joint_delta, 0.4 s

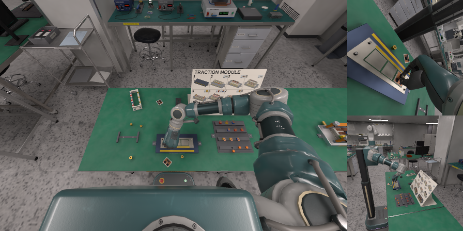R joints 69 29 -110 103 105 -59 -124, 308 24 38, 7 35 -93, -100 1 -7, 0, tips 15 36 124, 16 57 125, 6 44 71, -10 41 62, -21 39 57. Torso joints 785. Base. Head 0 60. Camera 119 -3 689, 50 0 -87, 0 -100 0

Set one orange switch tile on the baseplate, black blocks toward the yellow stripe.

R508486500489516475517500t500505499i500498499m500500500r500499501l500500500 B500500500
